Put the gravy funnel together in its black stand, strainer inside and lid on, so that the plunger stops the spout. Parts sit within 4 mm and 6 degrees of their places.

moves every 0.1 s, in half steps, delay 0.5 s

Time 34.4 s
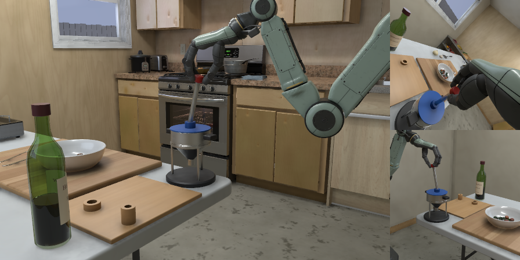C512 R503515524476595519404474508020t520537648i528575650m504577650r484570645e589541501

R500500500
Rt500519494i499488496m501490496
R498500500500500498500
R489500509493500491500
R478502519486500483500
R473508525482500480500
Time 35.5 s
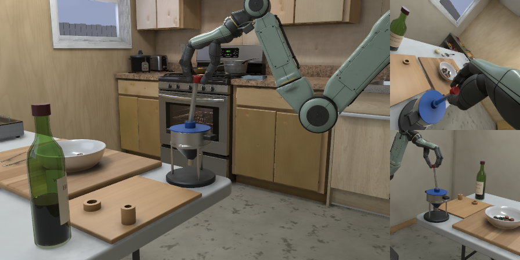C512 R500516526484598512402483510020t520537648i528575650m505577650r484570645e582535506

R502562500
R500554500
R500544500
R500532500t500515496i499491497m501492497
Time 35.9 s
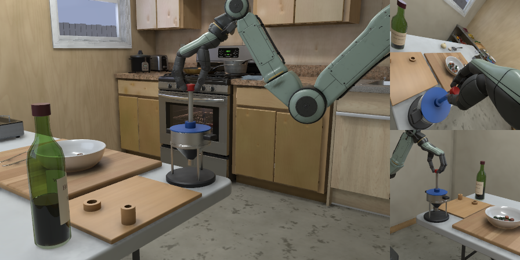C512 R497525529495600502401495511020t520537648i528575650m505577650r484570645e583535508

R502520500t500505499i500497499m500497499
R502510500t500499500i500501500m500501500
R500504500r500501500
Ri500501500m500501500r500502500
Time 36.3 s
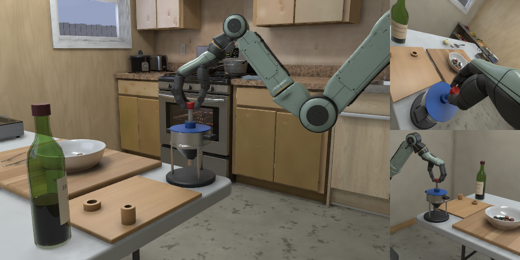C512 R497538529495600502401495511020t520537648i528575650m505577650r484570645e589540505

Rt500500499i500501500m500501500
Rt500498500i500503500m500503500r500504500
Rt500493500i500507500m500507499r500508500
Rm501505499r500511500
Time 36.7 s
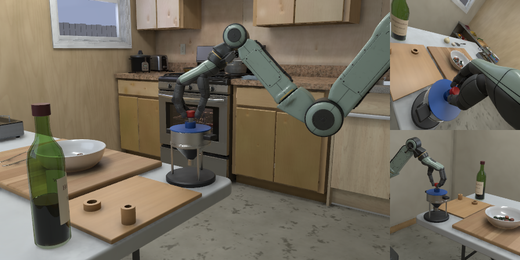C512 R497542529495600502401495511023t520535649i528576650m504578650r484570645e591542504

Rt500496500
R500490500i500501500r500505500
R500470500
R505452506
R516444518m500499500
